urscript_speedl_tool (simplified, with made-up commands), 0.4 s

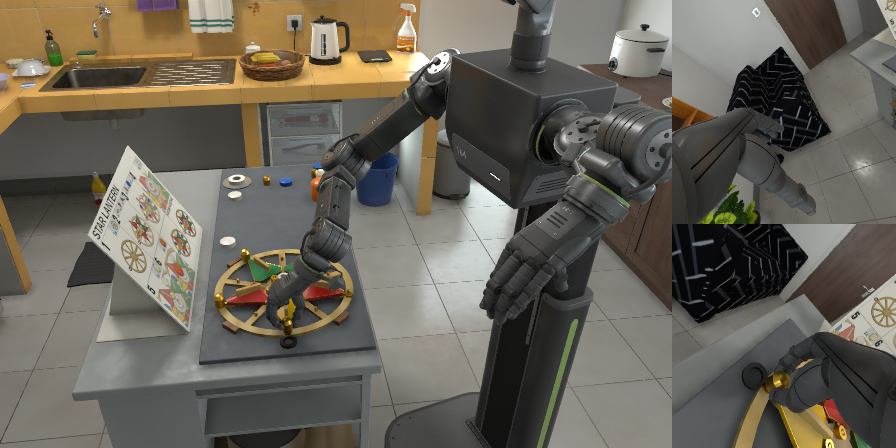R -106 782 889, 0 100 0, -96 0 -28, 15, tips 11 25 104, 19 52 105, 8 52 105, -9 36 47, -18 36 43. L 214 404 505, 0 100 0, 93 0 36, 81, tips 13 10 103, 18 -89 104, 3 -90 105, -11 -90 102, -24 -88 86. Base. Camera 830, 0 52 85, 100 0 0

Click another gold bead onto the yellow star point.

right: speedl(in_tool([0.000, -0.002, 0.025, 0.00, 0.00, 0.00]), a=5)
right: rq_move(253)
right: set_thumb([0.000, 0.003, -0.003])
right: set_index([0.000, 0.000, 0.000])
right: set_middle([0.000, 0.000, 0.000])
right: set_ring([0.000, 0.000, 0.000])
right: set_little([0.000, 0.000, 0.000])
left: speedl(in_tool([-0.001, 0.001, 0.000, 0.00, 0.00, 0.00]), a=5)
left: rq_move(0)
left: set_thumb([0.000, 0.000, 0.000])
left: set_index([0.000, 0.000, 0.000])
left: set_middle([0.000, 0.000, 0.000])
left: set_ring([0.000, 0.000, 0.000])
left: set_little([0.000, 0.000, 0.000])
set_base([0.000, 0.000, 0.000])
